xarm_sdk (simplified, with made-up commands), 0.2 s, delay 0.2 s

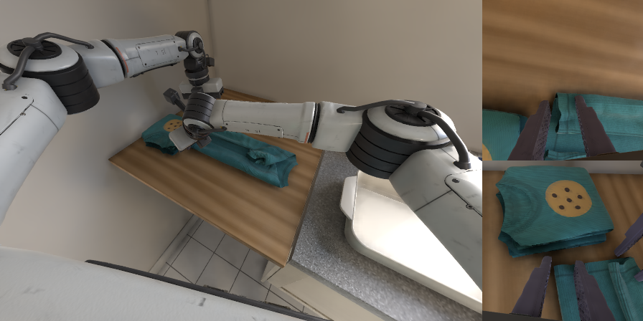R 517 263 28, 45 45 -77, 80 -60 11, 32. L 626 225 27, -1 -12 -99, 0 -99 12, 36. Base. Head 12 49. Camera 147 16 403, 65 13 -75, 20 -98 0
right.set_servo_cartesian([517.5, 262.9, 27.8, 171.7, -38.6, 58.4])
right.set_gripper_position(215)
left.set_servo_cartesian([625.7, 225.1, 26.6, 173.1, 0.3, 0.2])
left.set_gripper_position(236)
base.move(0.0, 0.0, 0.0)
head.move(11.6, 48.7)

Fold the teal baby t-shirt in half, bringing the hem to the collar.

right.set_servo_cartesian([518.0, 259.6, 18.4, 171.7, -38.6, 58.3])
left.set_servo_cartesian([624.7, 226.0, 15.4, 173.1, 0.3, 0.2])
